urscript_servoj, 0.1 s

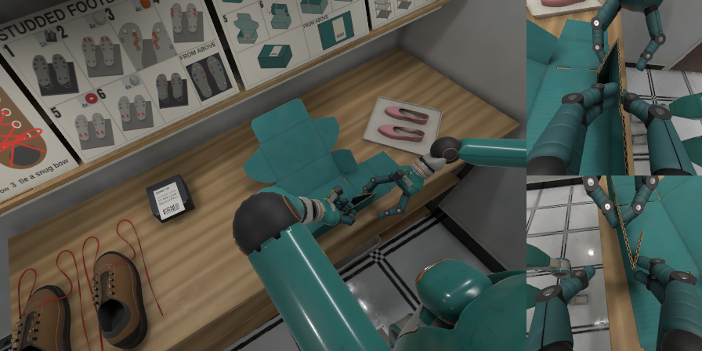R joints 41 62 -46 110 100 -49 40, 409 -114 854, 6 74 -67, 100 -8 0, 56, tips 0 -36 145, 12 38 147, -12 36 146. L joints 117 31 -144 95 59 35 130, 429 -30 869, -9 -77 -63, -99 3 12, 0, tips 0 11 146, 12 -2 143, -12 -5 146. Torso joints 476. Base. Camera 203 298 1636, 51 -19 -84, -48 -87 -10
servoj([0.7234, 1.0842, -0.7982, 1.9136, 1.7370, -0.8596, 0.6925]) # right
rq_move(142) # right
set_thumb([0.000, -0.036, 0.145]) # right
set_index([0.012, 0.038, 0.147]) # right
set_middle([-0.012, 0.036, 0.146]) # right
servoj([2.0404, 0.5339, -2.5166, 1.6611, 1.0283, 0.6128, 2.2655]) # left
rq_move(255) # left
set_thumb([0.000, 0.011, 0.146]) # left
set_index([0.012, -0.002, 0.143]) # left
set_middle([-0.012, -0.005, 0.146]) # left
set_torso([0.476])
set_base([0.000, 0.000, 0.0000])

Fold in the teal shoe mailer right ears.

servoj([0.7060, 1.1087, -0.7323, 1.7781, 1.8771, -0.9446, 0.5061]) # right
rq_move(147) # right
set_thumb([0.000, -0.036, 0.146]) # right
set_index([0.012, 0.035, 0.147]) # right
set_middle([-0.012, 0.034, 0.147]) # right
servoj([2.0345, 0.5314, -2.5149, 1.6578, 1.0297, 0.6068, 2.2606]) # left
set_thumb([0.000, -0.011, 0.135]) # left
set_index([0.012, 0.017, 0.132]) # left
set_middle([-0.012, 0.009, 0.140]) # left
